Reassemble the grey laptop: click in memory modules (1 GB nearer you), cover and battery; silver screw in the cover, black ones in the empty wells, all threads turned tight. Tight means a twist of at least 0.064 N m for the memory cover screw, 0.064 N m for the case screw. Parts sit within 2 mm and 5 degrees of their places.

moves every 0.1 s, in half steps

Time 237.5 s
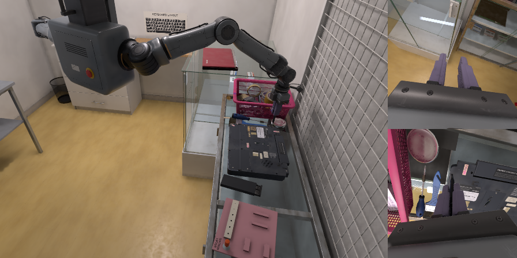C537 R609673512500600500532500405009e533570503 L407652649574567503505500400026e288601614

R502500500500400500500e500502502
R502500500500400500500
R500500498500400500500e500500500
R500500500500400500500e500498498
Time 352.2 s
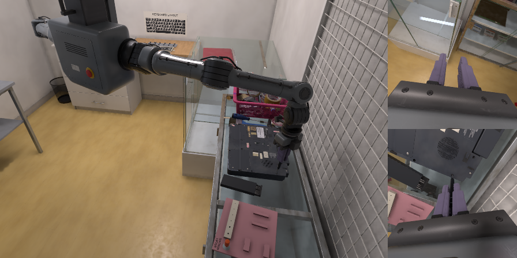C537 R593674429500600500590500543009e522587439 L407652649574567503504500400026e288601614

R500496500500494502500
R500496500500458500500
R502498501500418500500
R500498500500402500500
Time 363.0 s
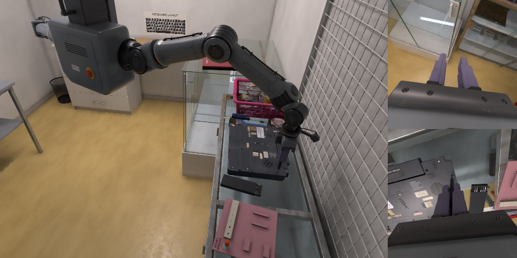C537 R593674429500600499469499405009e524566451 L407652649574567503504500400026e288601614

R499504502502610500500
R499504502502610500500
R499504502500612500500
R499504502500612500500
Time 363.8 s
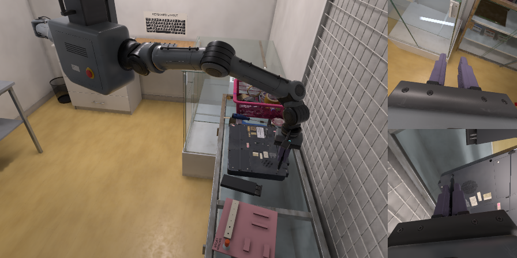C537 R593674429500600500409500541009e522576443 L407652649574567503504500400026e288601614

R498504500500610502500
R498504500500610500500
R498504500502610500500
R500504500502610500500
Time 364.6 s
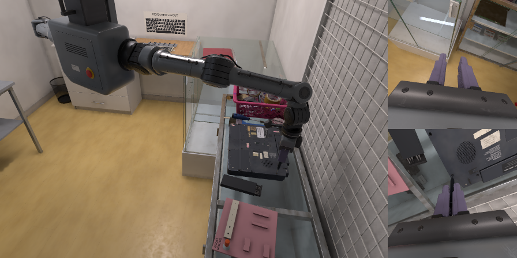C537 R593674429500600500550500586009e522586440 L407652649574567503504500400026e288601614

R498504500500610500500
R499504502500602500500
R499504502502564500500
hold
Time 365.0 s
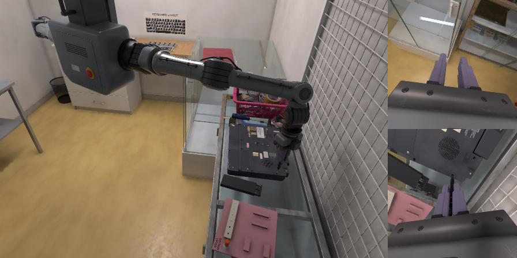C537 R593674429500600500589500545009e522588440 L407652649574567503504500400026e288601614

R500504502500504500500
R500504502500502500500
hold
hold
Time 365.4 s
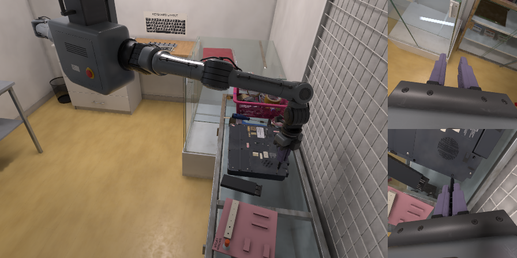C537 R593674429500600500590500543009e522588440 L407652649574567503505500400026e288601614

R500500502
R500496502500492500500
R500496500500454500500
R501496498500414500500
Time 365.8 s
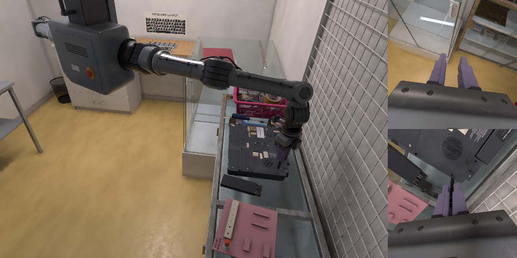C537 R593674429500600500577500564009e522587440 L407652649574567503505500400026e288601614

R502498500500396500500
R500500502500392500500
R500500502500392500500
R500500500500392500500
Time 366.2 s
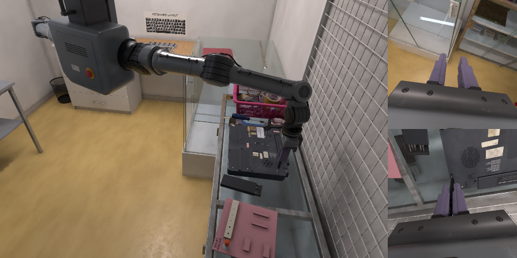C537 R594674429500600500505500600009e522585441 L407652649574567503505500400026e288601614

R500500500500392500500
R500500502500390500500
R500500502500392500500
R500498502500392500500
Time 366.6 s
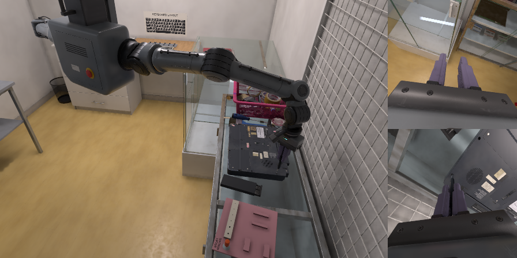C537 R594674429500600500429500570009e523581442 L407652649574567503505500400026e288601614

R498500500500392500500
R498500500500392500500
R500500500500392498500e498466511
R500498500500392498500
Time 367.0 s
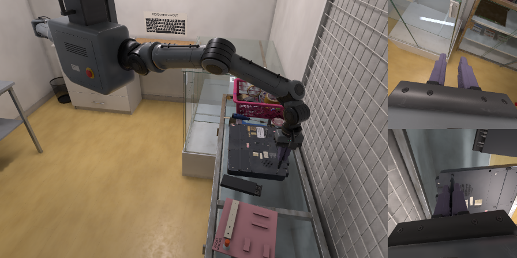C537 R593674429500600500400500494009e522574444 L407652649574567503504500400026e288601614

R498500499500392500500
R500500498500392500500
R500498498500392500500
R500500500500392500500
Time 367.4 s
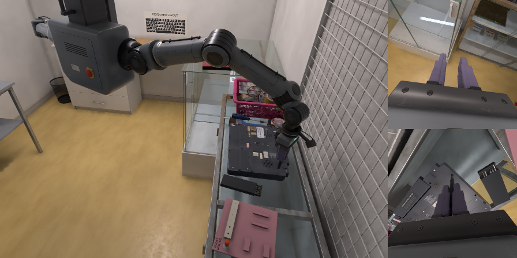C537 R593674429500600500438500422009e523569448 L407652649574567503505500400026e288601614

R500500500500392500500
R500500500500392500500
R500498498500394500500
R500500498502394500500
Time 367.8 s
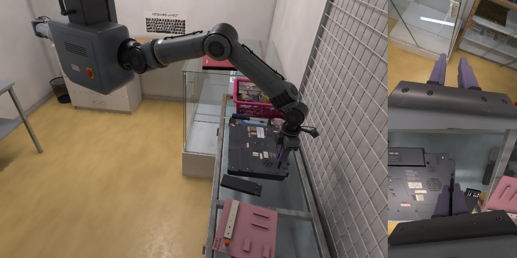C537 R593674429500600499506499400009e524565453 L407652649574567503505500400026e288601614

R502500500502392500500
R501500498500392498500
R502500500500392500500
R500500500500392500500
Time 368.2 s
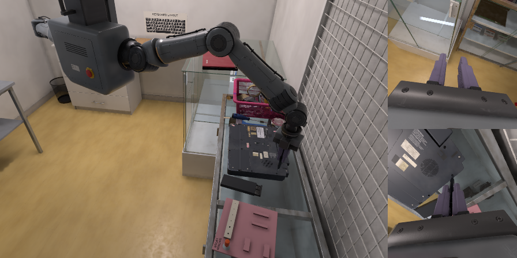C537 R593674429500600500578500438009e526564458 L407652649574567503505500400026e288601614

R502498500500392500500
R502500500500400500500
R500504500500440500500
R498508500502488500500
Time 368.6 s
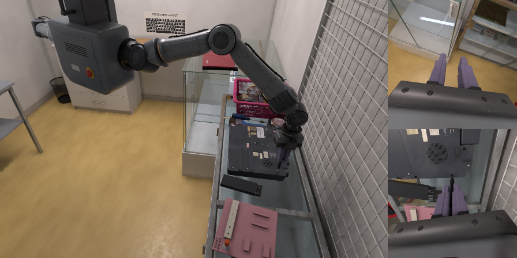C537 R593674429500600500600500501009e529566462 L407652649574567503505500400026e288601614

R498506500502544500500
R498504500500588500500
R499504502500606500500
R498504500500610500500
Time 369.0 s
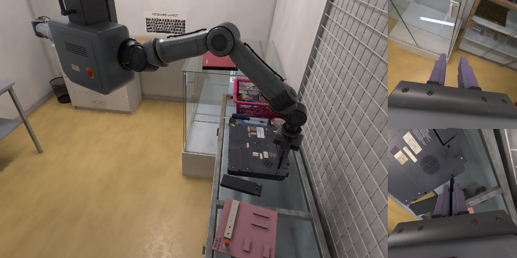C537 R593674429500600500586500449009e527565459 L407652649574567503504500400026e288601614

R498504500500610500500
R499504502500610500500
R499504502500610500500
R499504502502610500500
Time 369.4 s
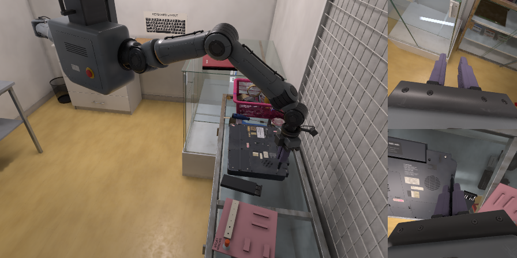C537 R593674429500600499510499401009e525565454 L407652649574567503504500400026e288601614

R499504502502612500500
R499504502500612500500
R499504502500610500500
R499504502502610500500
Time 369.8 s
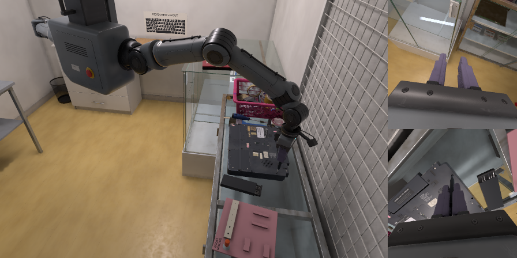C537 R593674429500600499432500426009e523568448 L407652649574567503504500400026e288601614

R500504502502610500500
R500504502502610500500
R500504502500610500500
R500504502500610500500
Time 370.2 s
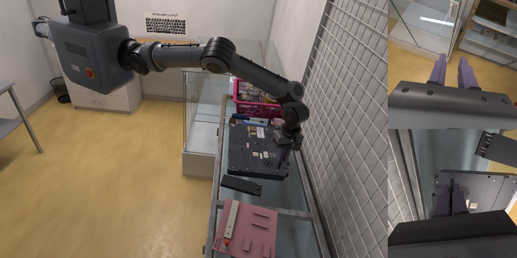C537 R593674429500600499400500501009e522574444 L407652649574567503505500400026e288601614

R500504502502610500500
R500504500502610500500
R500504500502610500500
R500504502500610500500
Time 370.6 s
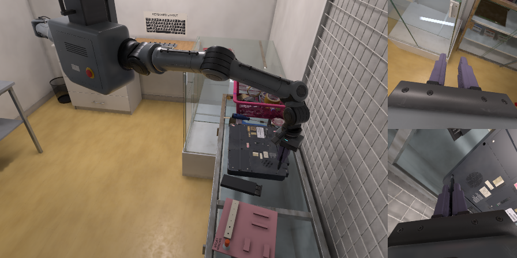C537 R593674429500600500434500575009e522579442 L407652649574567503504500400026e288601614

R500504502500610500500
R500504500502610500500
R500504500502610500500
R500504500502610500500
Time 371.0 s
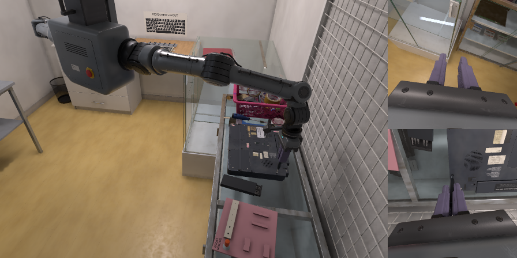C537 R593674429500600500511500599009e522584441 L407652649574567503505500400026e288601614

R498504500502610500500
R499504502500610500500
R499504502500610500500
R499504502502602500500
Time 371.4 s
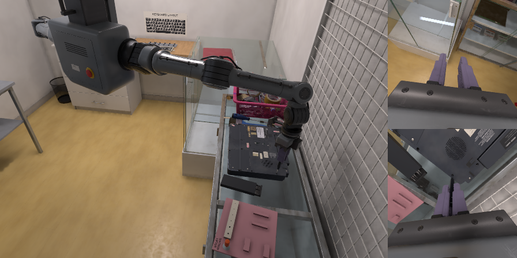C537 R593674429500600500581500559009e522587440 L407652649574567503505500400026e288601614

R500504500502564500500
hold
R500504502500504500500
hold
hold
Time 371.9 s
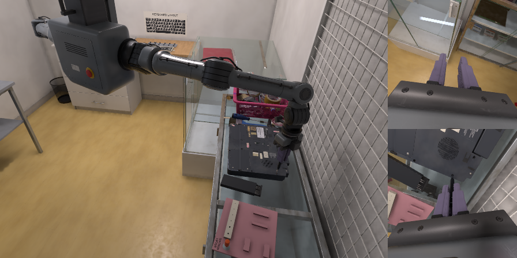C537 R593674429500600500590500543009e522588440 L407652649574567503505500400026e288601614

R500500502
R500496500500492500500
R502496500500454500500
R502496500500414500500
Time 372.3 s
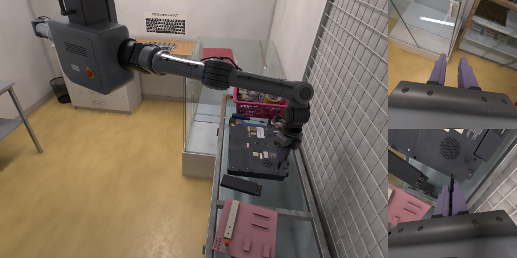C537 R593674429500600500582500557009e523588440 L407652649574567503505500400026e288601614

R500498502500398500500
R500500500500394500500
R500500500500392500500
R500500502500400500500
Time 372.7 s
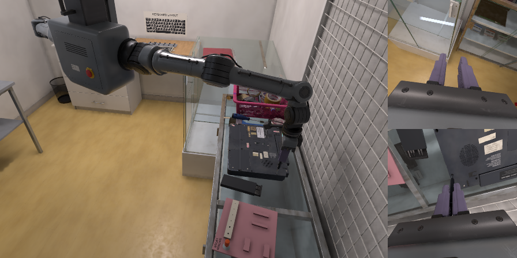C537 R593674429500600500516500599009e523585441 L407652649574567503505500400026e288601614

R499504502500438500500
R498508500500486500500
R500508500500532500500
R500506500500566500500
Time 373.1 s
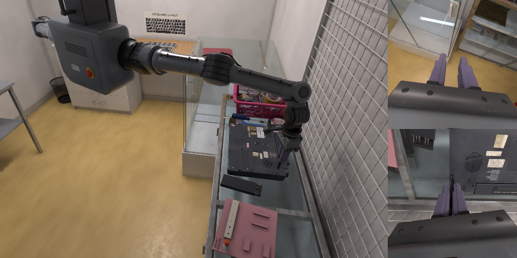C537 R593674429500600500500500600009e523585441 L407652649574567503505500400026e288600614

R500506500500580500500
R498506500500584500500
R498506500500584500500
R498506500500584500500
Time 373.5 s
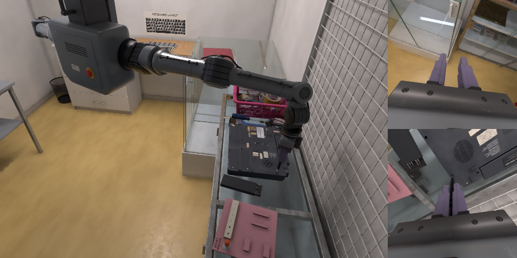C537 R593674429500600500557500582009e522587440 L407652649574567503505500400026e288601614

R498506500500584500500
R498506500500578500500
R498506500500550500500
R499506502500520500500
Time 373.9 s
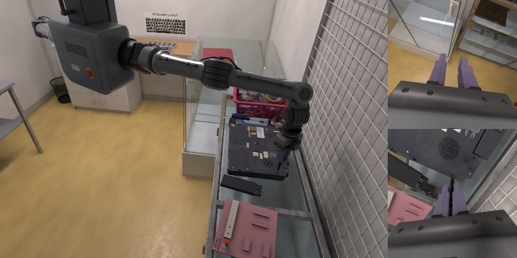C537 R593674429500600500590500544009e522588439 L407652649574567503504500400026e288601614

hold
hold
R500500500
R500494500500494500500
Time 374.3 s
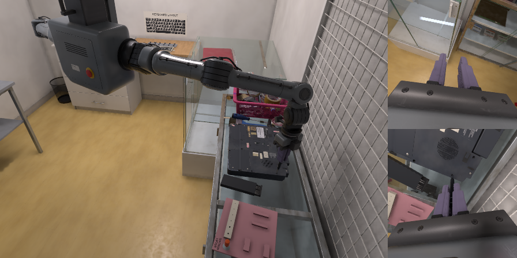C537 R593674429500600500591500542009e522588439 L407652649574567503504500400026e288601614

R502492500500456500500
R502494500500414500500
R500498502500396500500
R500498502500392500500
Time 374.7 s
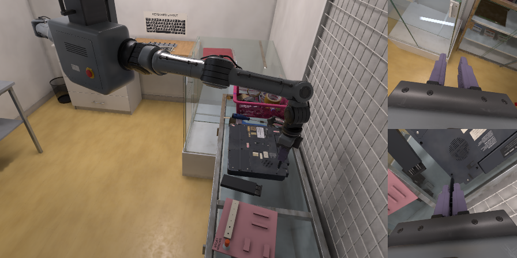C537 R593673429500600500555500583009e522586440 L407652649574567503505500400026e288601614

R500498500500392500500
R500498500498392500500
R500498500498392500500
R500498502500392500500
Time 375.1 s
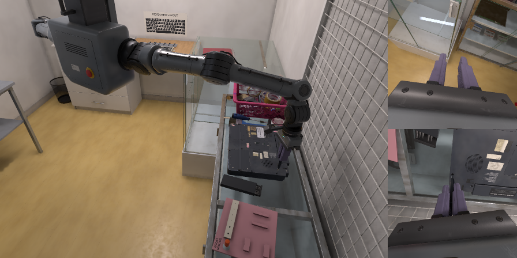C537 R593673429500600500475500597009e522583441 L407652649574567503505500400026e288601614

R500496502500392500500
R500496500500392500500
R500498500500392500500
R495496497500398500500
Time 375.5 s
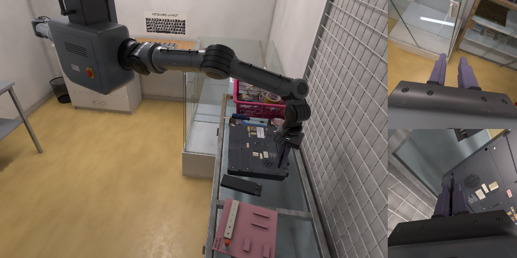C537 R593672429500600500412500547009e522577442 L407652649574567503505500400026e288601614

R476482477500426500500
R453470450500456500500
R436478433500466500500
R429492427500466500500
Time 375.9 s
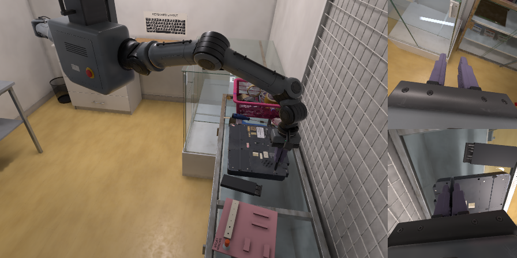C537 R584668420500600499400500504009e515567437 L407652649574567503504500400026e288601614

R426500425500464500500
R426500425500464500500
R426500425500464502500
R428500425500464502500
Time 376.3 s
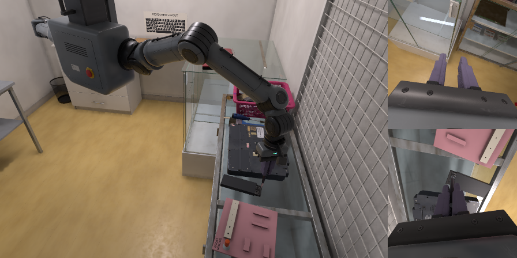C537 R570668405500600500402500480009e504560431 L407652649574567503504500400026e288601614

R428500425500464500500
R428498425500464500500
R431502428500466500500
R439508435500470500500
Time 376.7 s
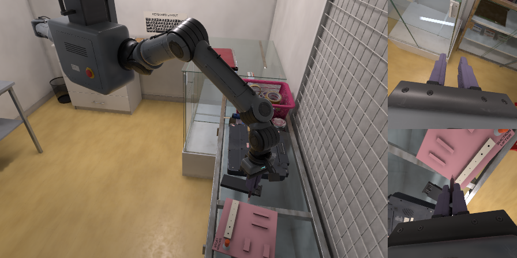C537 R552668386500600500413500451009e497556427 L407652649574567503504500400026e288601614

R450514448500476500500
R461516460498480500500
R467518465498482500500
R467520467500484500500
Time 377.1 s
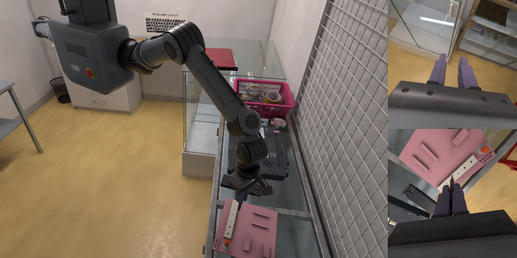C537 R543672376500600500423499437009e494558424 L407652649574567503505500400026e288601614

R467520467500484500500
R470518468500484500500
R483512481
R495504495
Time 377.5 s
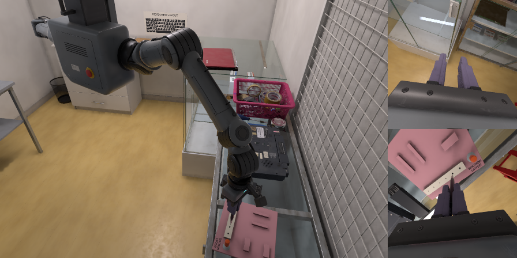C537 R537675370500600500430500429009e493561422 L407652649574567503504500400026e288601614

R500500500
hold
hold
R500508500500498500500
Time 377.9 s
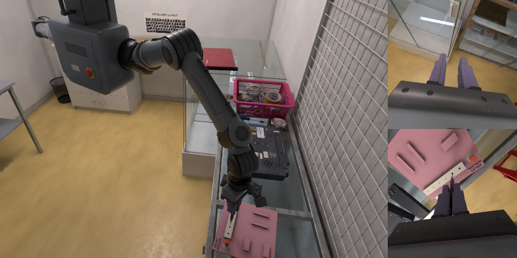C537 R537676370500600500430500429009e493561422 L407652649574567503505500400026e288601614

R500514500
R500514500
R500508498
R500504500
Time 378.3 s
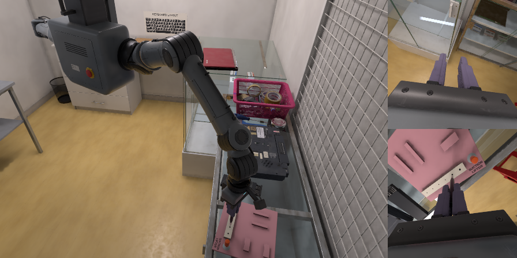C537 R536678370500600500430500428009e494563421 L407652649574567503504500400026e288601614

hold
R500494500
R501486506500498498500
R516470533500488498500
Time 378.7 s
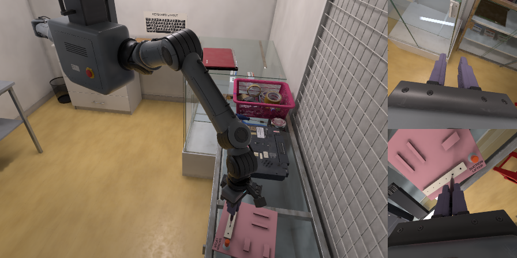C537 R537676371501600500431500427009e493561422 L407652649574567503504500400026e288601614

R532460564500476500500
R540460581500468502500
R543468584500466502500
R544482588502466500500
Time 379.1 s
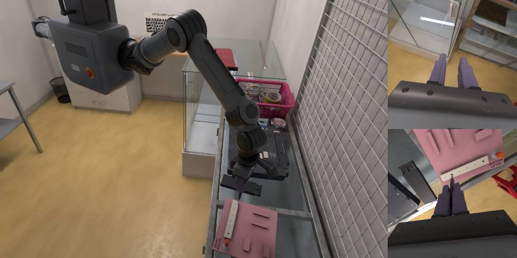C537 R546668389500600499451499413009e496551430 L407652649574567503505500400026e288601614

R545492590502464500500
R545498590500464500500
R545500590500464500500
R545500590502464500500
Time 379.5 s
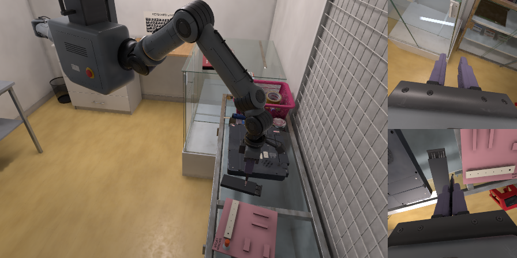C537 R556668410500600499477500403009e502546438 L407652649574567503505500400026e288601614

R544500588502464500500
R543500582500466500500
R539500575500468500500
R530502563500476500500
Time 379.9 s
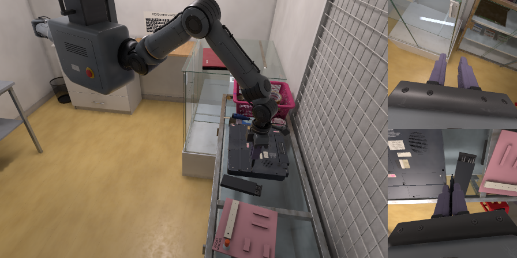C537 R564668426500600500500500400009e507545446 L407652649574567503505500400026e288601614

R522502548500484500500
R515500527502492500500
hold
hold
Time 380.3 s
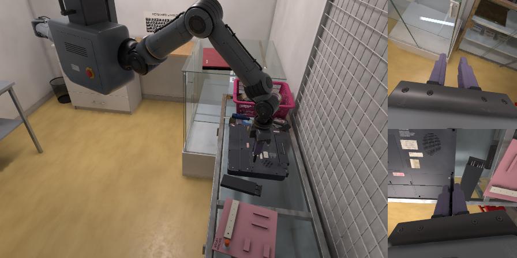C537 R567668432500600500508500400009e509546448 L407652649574567503504500400026e288601614

R500500498500500500500
hold
hold
hold
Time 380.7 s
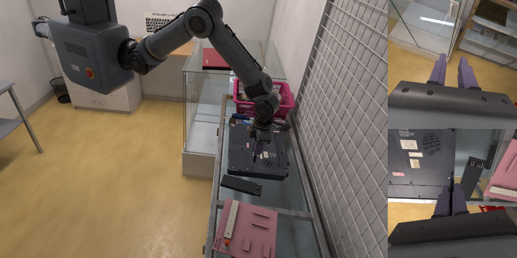C537 R567668432500600500508500400009e509546448 L407652649574567503504500400026e288601614

hold
hold
hold
hold
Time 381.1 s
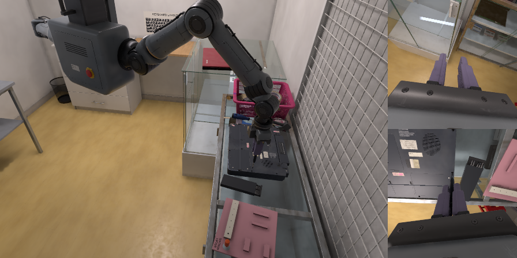C537 R567668432500600500508500400009e509546448 L407652649574567503505500400026e288601614

R500510498
R500520498
R500522498
R500516498
